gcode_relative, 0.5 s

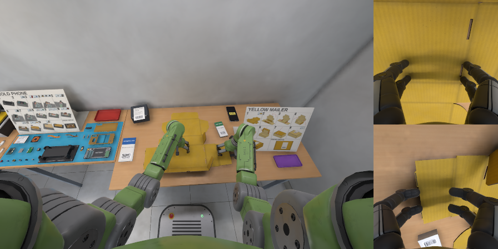R 463 -244 19, -1 20 -98, -5 98 20, 51, tips 18 -35 132, 18 32 131, -18 32 131, -18 -34 131. L 488 55 16, 1 0 -100, -5 100 0, 108, tips 18 63 146, 18 -62 147, -18 -62 147, -18 63 146. Base. Head 0 55. Camera 100 -2 855, 57 0 -82, 0 -100 0

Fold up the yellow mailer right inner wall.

T1 G91 G1 X-2.4 Y31.2 Z41.8 A1.9 B-0.1 C0.0 S38.3
T1 M100 (thumb) 0.0 3.8 -0.5
T1 M100 (index) 0.0 -5.3 -1.8
T1 M100 (middle) 0.0 -6.2 -2.1
T1 M100 (ring) 0.0 6.0 -1.2
T2 G91 G1 X0.0 Y0.0 Z0.0 A0.0 B0.0 C0.0 S109.5
T2 M100 (thumb) -0.3 -1.0 -0.1
